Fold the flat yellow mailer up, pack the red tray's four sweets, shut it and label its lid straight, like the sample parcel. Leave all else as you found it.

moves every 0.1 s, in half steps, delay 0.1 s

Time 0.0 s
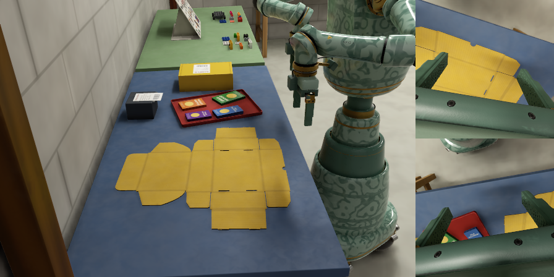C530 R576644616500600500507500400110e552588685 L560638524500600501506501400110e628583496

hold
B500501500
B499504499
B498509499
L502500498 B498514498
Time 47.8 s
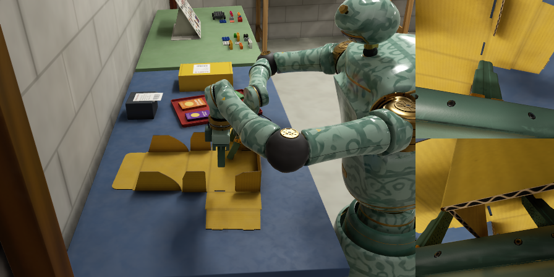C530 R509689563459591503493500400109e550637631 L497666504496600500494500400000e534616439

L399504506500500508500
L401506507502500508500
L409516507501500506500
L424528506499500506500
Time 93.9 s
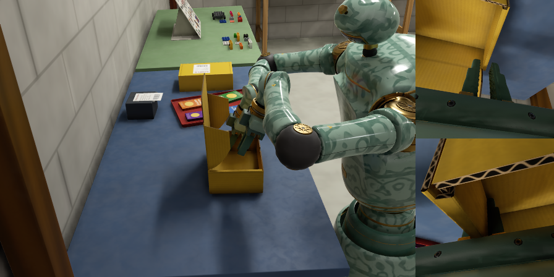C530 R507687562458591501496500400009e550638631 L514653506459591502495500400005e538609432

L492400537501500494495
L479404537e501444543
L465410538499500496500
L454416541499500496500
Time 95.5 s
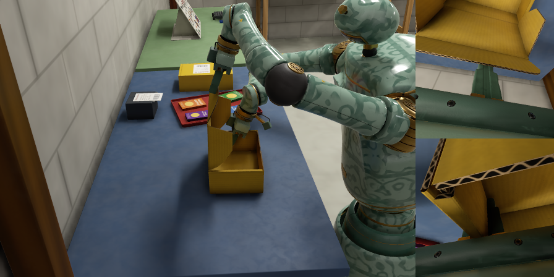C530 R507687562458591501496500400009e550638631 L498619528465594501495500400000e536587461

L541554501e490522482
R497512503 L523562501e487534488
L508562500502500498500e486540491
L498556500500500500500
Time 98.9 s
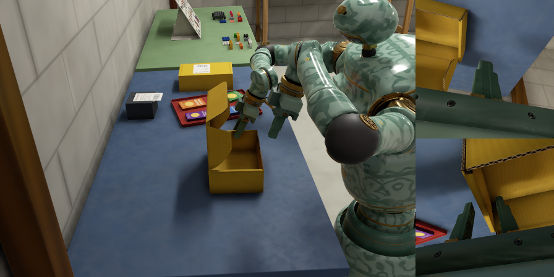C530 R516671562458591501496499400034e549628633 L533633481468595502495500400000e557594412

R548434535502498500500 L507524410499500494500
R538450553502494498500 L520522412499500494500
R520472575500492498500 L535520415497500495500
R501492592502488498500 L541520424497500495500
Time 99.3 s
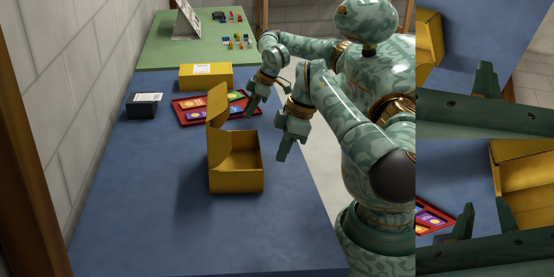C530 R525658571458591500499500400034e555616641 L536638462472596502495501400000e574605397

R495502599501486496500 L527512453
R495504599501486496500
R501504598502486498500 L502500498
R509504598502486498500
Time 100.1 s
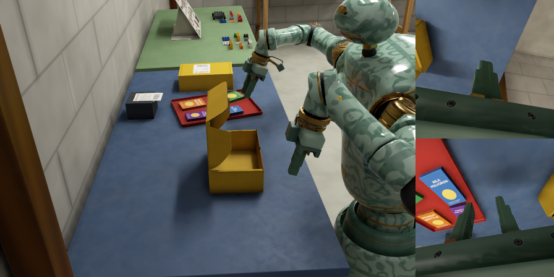C530 R527659614463592492521500402034e599620665 L541640453474597501495500400000e586611392

R509504598502486498500
R505502597502484498509
R505502597502484498500
R505502599502486498524
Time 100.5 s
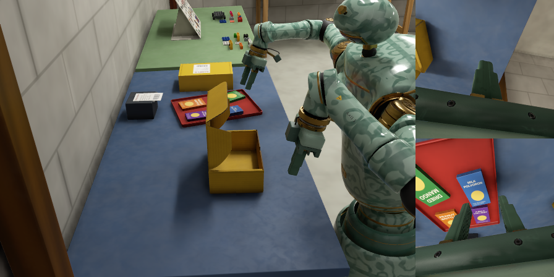C530 R528660636465593488532500405043e615617666 L541640453474597501495500400000e586611392

R507502597503486497500
R507504597503484497525
R505504597502484498500
R505502591502486500500
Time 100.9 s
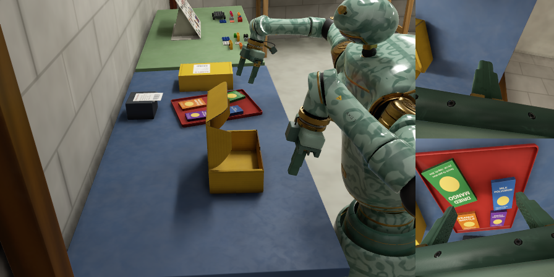C530 R529661657469594485543500410093e619616665 L541640453474597501495500400000e586611392

R504500554502492500500
R502500518
hold
hold
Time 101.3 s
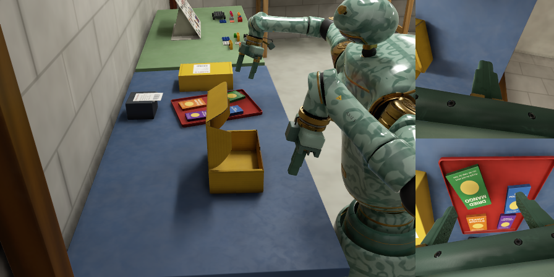C530 R530661668470594483547500412093e618616666 L541640453474597501495500400000e586611392

hold
hold
hold
R500498500 L502498500
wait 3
L502500500 B499497502
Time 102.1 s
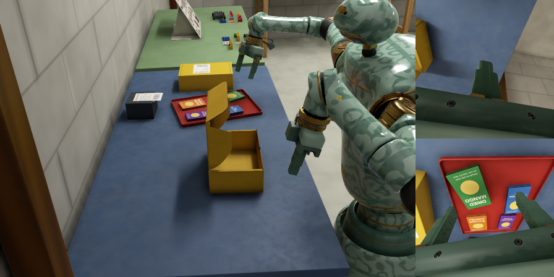C530 R530661668470594484547500412093e618616666 L541640453474597501495500400000e586611392

B498487507
R502500502 B497475514
B496468518
B495470517
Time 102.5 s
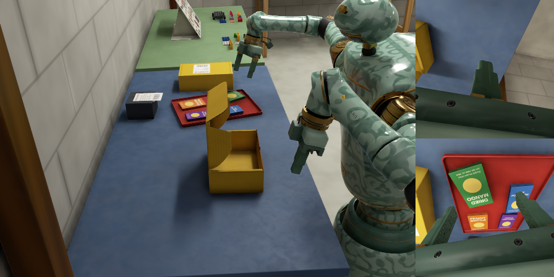C530 R527661670470594484549500413093e616616671 L544640456474597501497500400000e590611396

B496479512
hold
hold
R497504495 B500500500
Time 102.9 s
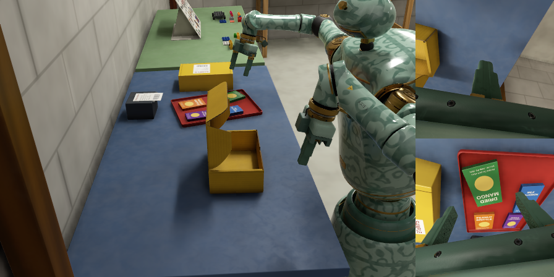C530 R524661676471594482552500415093e613616679 L548640463474596499501499400000e597611404

R486532491
R477558489
R481544490
hold
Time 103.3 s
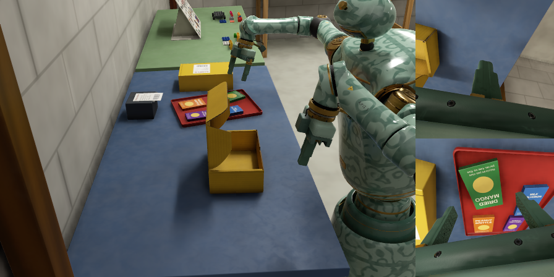C530 R521668674471594482552500415093e610617679 L548640463474597499501500400000e597611404

hold
hold
R472530486500500500496
R449562470
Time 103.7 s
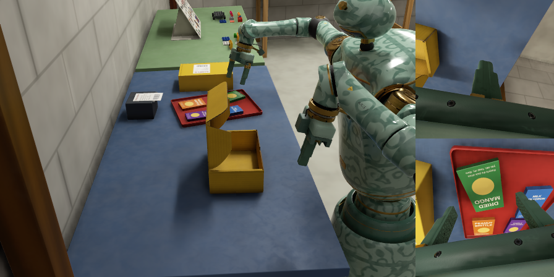C530 R521670673471594482552500415093e609617679 L548640462474597499501500400000e597611404

R453566473
R472556484
R488548492
R495540497
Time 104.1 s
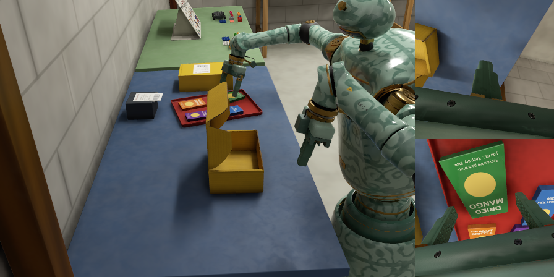C530 R512683668471594482552500415089e600622678 L548640462474597500501500400000e597611404

R498522498
R500506500
hold
hold
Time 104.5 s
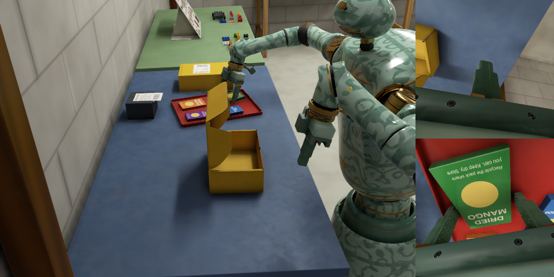C530 R511688668471594482552500415089e598623678 L548640462474597500501500400000e597611404

R502504500
R500508500
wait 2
R500502500
R500498500
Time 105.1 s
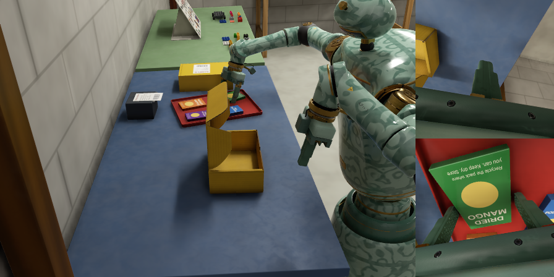C530 R511689668471594482552500415089e598623678 L548640462474597500501500400000e597611404

R500496500
hold
hold
R502498500500498500491
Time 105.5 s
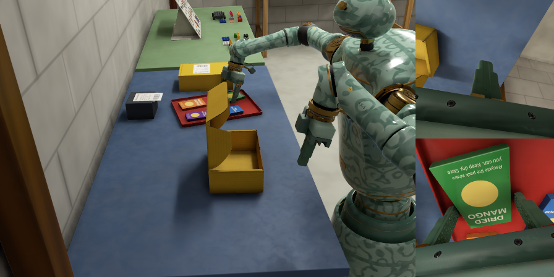C530 R511688668471594482552500415089e598623678 L548640462474597500501500400000e597611404

hold
hold
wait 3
R500500500500500500497
R500500500500500500496
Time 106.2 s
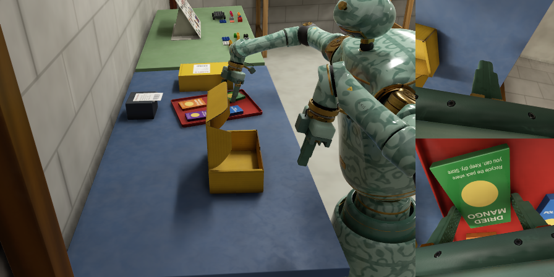C530 R511688668471594482553500415080e598623678 L548640462474597499501500400000e597611404

hold
hold
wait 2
R502472500
R502442500
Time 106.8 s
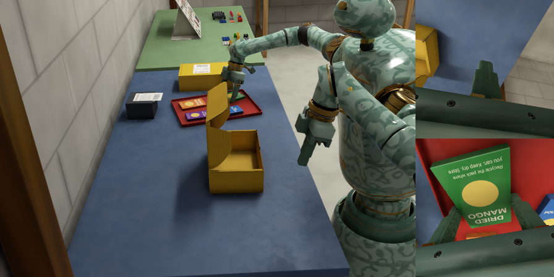C530 R511688668471594482553500415077e598623678 L548640462474597499501500400000e597611404

R505418503
R509412502
R510416492500502500500
R513428475500504500500
